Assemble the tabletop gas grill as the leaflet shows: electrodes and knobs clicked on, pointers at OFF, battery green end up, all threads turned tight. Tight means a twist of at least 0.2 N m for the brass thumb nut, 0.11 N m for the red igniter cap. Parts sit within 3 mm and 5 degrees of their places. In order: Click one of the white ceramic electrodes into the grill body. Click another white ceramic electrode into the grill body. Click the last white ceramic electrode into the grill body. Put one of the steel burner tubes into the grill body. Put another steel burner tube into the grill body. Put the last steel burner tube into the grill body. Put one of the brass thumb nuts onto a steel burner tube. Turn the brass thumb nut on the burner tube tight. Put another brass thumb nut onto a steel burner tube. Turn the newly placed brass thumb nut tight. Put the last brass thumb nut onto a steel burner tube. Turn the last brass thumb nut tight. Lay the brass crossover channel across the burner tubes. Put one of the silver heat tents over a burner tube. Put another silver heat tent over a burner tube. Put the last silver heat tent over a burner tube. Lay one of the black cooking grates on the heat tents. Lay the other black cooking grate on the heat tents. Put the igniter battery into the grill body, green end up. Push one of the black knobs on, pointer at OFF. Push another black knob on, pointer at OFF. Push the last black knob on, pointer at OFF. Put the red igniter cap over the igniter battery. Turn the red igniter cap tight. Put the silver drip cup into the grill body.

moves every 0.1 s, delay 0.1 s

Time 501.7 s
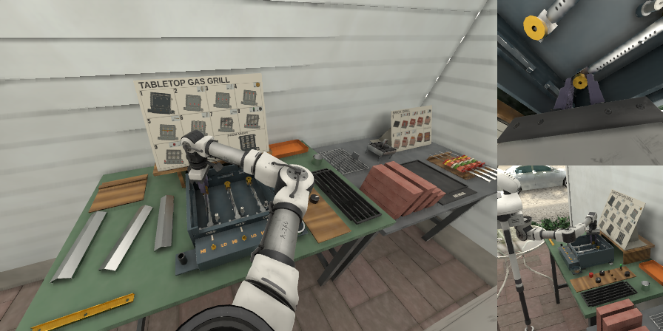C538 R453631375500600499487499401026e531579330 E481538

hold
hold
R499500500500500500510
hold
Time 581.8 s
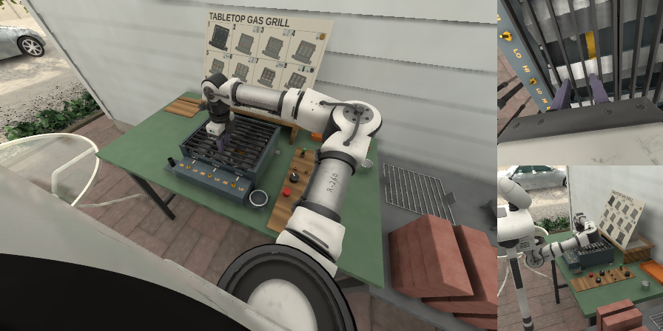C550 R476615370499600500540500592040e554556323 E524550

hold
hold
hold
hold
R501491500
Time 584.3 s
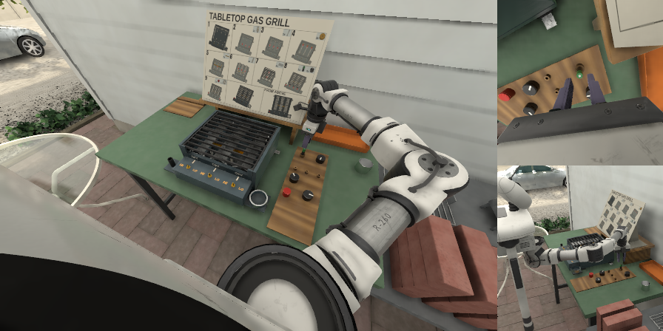C550 R562625386500600500555501584028e584566298 E524550

hold
hold
hold
R500507500500501500500
R499515499
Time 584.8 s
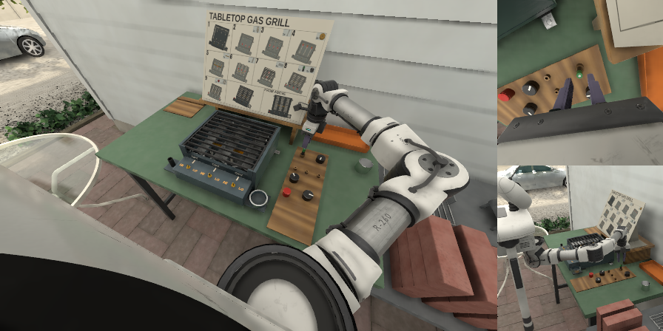C550 R562625386500600500555500584028e584566298 E524550

R499519498
R500517499
R500511500
R500504500501500499500
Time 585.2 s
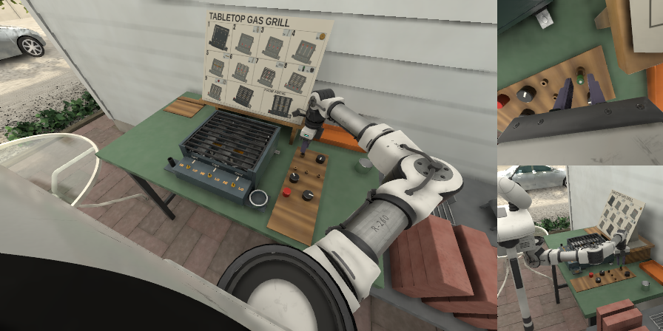C550 R562633385500600500556501583028e584569298 E524550

hold
R501499500500500500472
hold
R500500500
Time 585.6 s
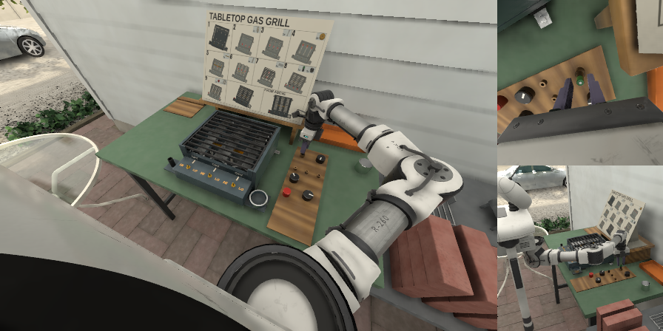C550 R562633385500600500556500583028e584569297 E524550

hold
hold
hold
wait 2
R500491500e500499500
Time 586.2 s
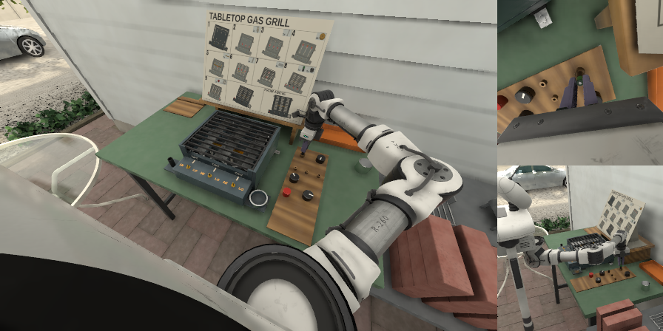C550 R562633385500600500556500583013e584570297 E524550

R499479500
R497465500
R494455499
R484449498
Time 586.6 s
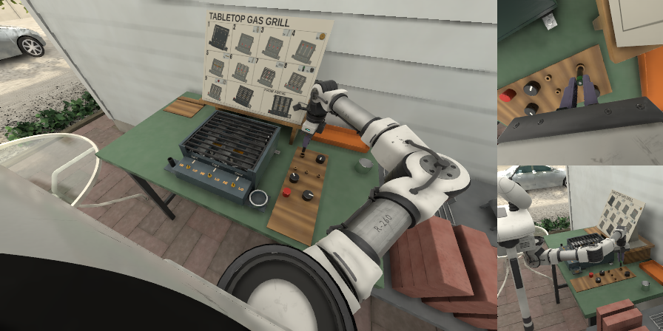C550 R561623385500600500556500583013e584566297 E524550

R474447497
R461453495
R451462494
R444474493
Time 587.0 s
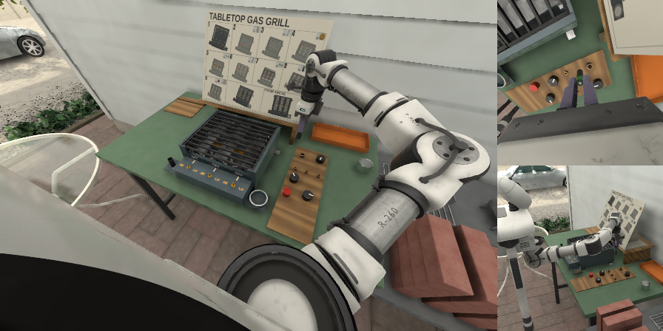C550 R549602383500600500555500583013e581555298 E524550

R440482492
R439490492
R437494492500500501500
R437497492
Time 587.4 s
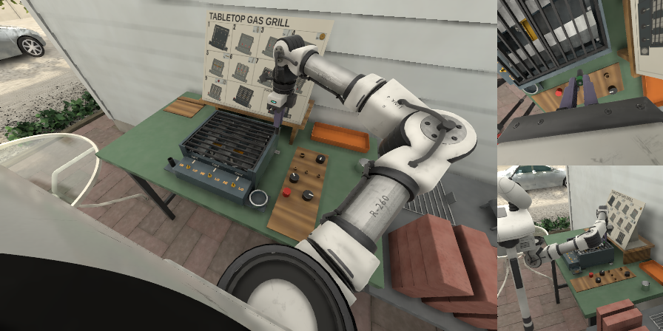C550 R524595380501600500556500583013e574549304 E524550

R437498492
R437499492
R437499491
R437499491
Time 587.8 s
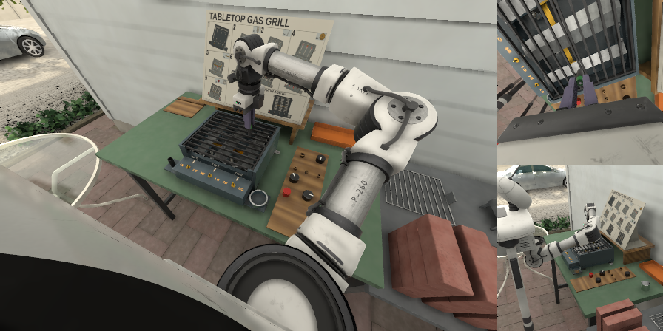C550 R497594376500600500556500583013e564546312 E524550

R437498492500500501500
R437498492
R437498492
R437499491
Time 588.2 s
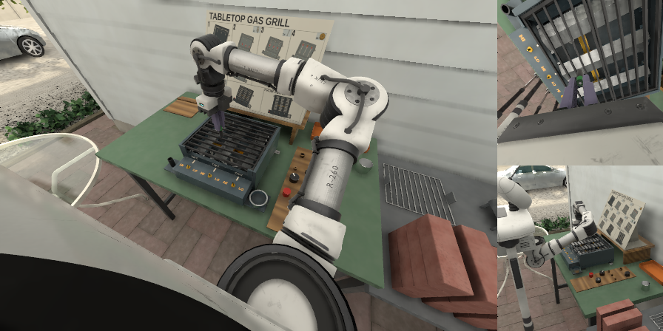C550 R471594372500600500556500583013e549544322 E524550

R437500491
R437502492
R438506492
R439513492
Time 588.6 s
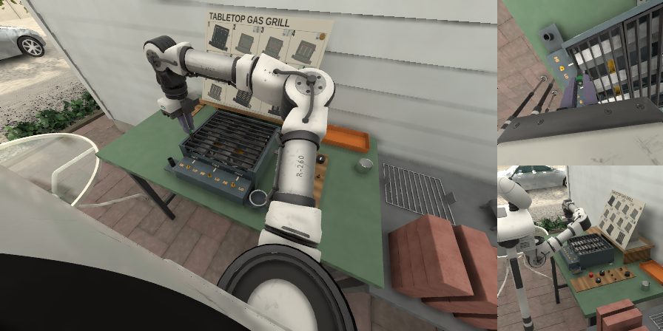C550 R444594368500600499556501583013e529544329 E524550

R443521492
R453531494
R466537496
R481534497
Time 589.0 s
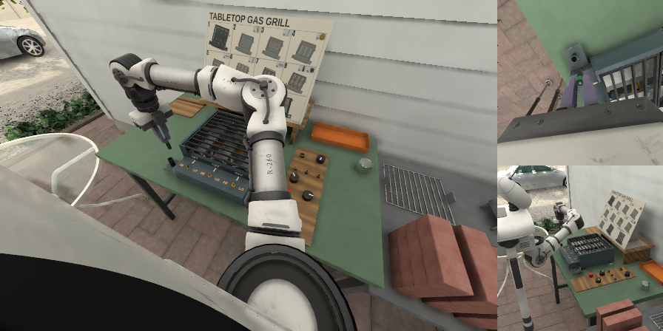C550 R423604364500600499556500583013e509548333 E524550

R492526499
R498515499
R500505500
hold
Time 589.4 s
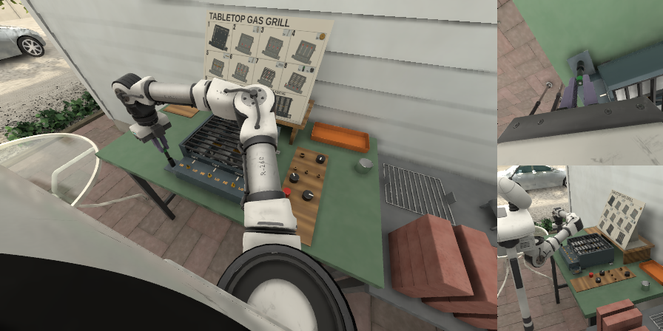C550 R419614364500600500556500583013e505554335 E524550

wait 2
R500504501
R500508502499500500500
R500510501
R500508501
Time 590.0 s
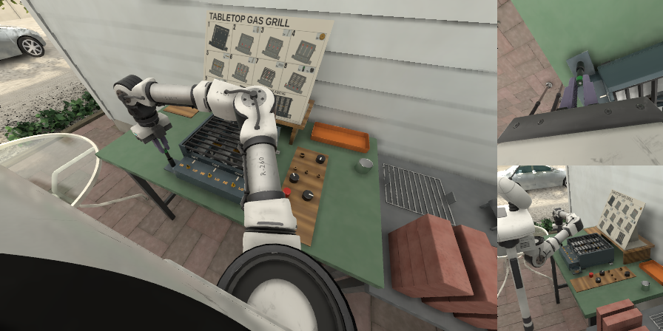C550 R419615364500600499556501583013e505555335 E524550

R501505500
hold
R500500500
hold
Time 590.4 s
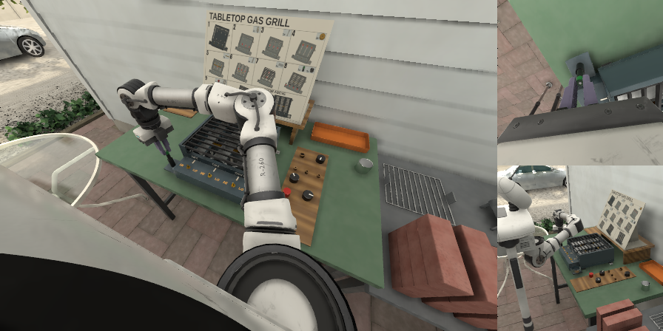C550 R419618364500600499556501583013e505556335 E524550

R500501500
R500505500
R500511500
R500515500
R500516500
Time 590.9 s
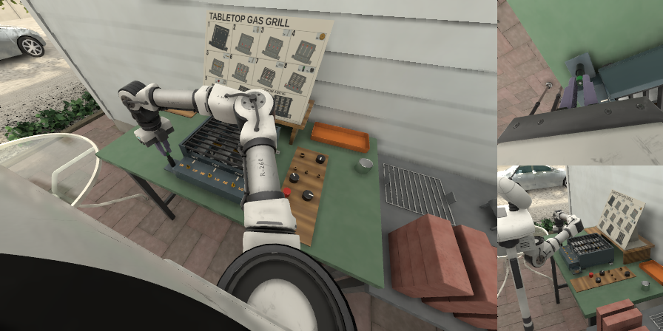C550 R419620364500600499556501583013e505557336 E524550

R500515500
R500513499
R500508499
R500503500
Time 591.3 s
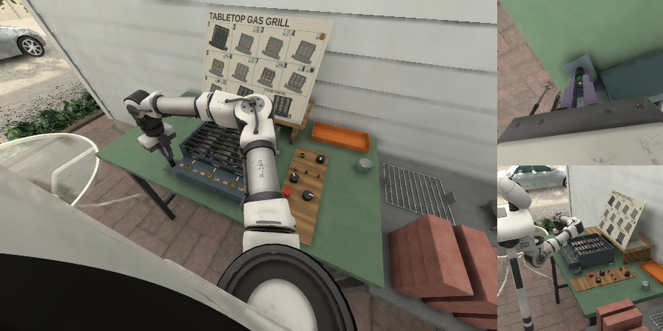C550 R419626364500600499556501583013e505560336 E524550

hold
hold
R500500500500500500511
hold
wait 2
